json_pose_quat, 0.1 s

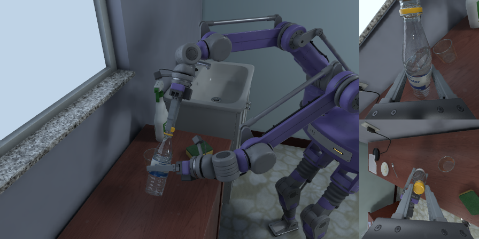R 738 -43 236, 42 38 -82, -46 -69 -56, 30. L 806 2 118, 70 -62 -34, -68 -46 -57, 55. Camera 939 615 728, -28 -78 -56, -94 35 -2
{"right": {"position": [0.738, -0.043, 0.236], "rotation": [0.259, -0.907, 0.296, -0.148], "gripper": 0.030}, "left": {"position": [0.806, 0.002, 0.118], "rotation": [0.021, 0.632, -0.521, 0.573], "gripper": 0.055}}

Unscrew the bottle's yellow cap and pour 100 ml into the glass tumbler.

{"right": {"position": [0.731, -0.050, 0.250], "rotation": [0.260, -0.909, 0.292, -0.148], "gripper": 0.000}, "left": {"position": [0.806, 0.002, 0.119], "rotation": [0.020, 0.632, -0.521, 0.573], "gripper": 0.049}}
